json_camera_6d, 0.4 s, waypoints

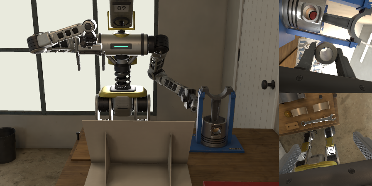R -241 -125 1662, 0 95 30, -100 0 0, 110. L 296 59 1753, 15 30 -94, 0 -95 -30, 40. Base. Camera 737, 0 -95 -30
{"right": {"position": [-0.241, -0.125, 1.662], "rotation": [0.005, 0.303, -0.953, -1.000, 0.001, -0.005], "gripper": 0.110}, "left": {"position": [0.296, 0.059, 1.753], "rotation": [0.988, -0.045, 0.147, 0.002, -0.952, -0.305], "gripper": 0.040}, "base": [0.000, 0.000, 0.000]}

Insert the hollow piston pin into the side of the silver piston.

{"right": {"position": [-0.241, -0.125, 1.662], "rotation": [0.005, 0.302, -0.953, -1.000, 0.003, -0.004], "gripper": 0.110}, "left": {"position": [0.294, 0.057, 1.751], "rotation": [0.988, -0.043, 0.148, 0.002, -0.956, -0.295], "gripper": 0.030}, "base": [0.000, 0.000, 0.134]}
